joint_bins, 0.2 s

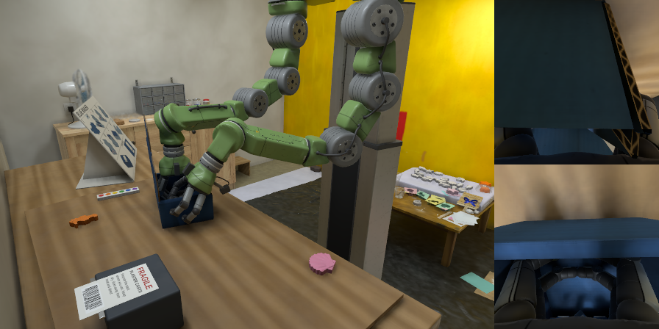R joints -18 7 50 37 38 -114 -119, 549 -47 8, 2 0 -100, -99 10 -2, 0, tips 18 -7 126, 18 7 126, -18 7 126, -18 -6 126. L joints -14 -10 28 89 17 -79 -59, 587 96 42, 64 -6 -77, 9 100 0, 40, tips 18 28 130, 18 -28 131, -18 -28 131, -18 27 131. Torso joints 773. Base. Camera 719 849 442, -39 -86 -34, -91 42 -2

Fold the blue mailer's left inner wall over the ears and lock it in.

128 128 128 128 128 128 128 0 128 128 128 128 128 128 128 128 128 128 128 128 129 126 127 130 126 134 126 69 128 125 128 128 128 128 128 131 128 128 125 128 128 128 128 128
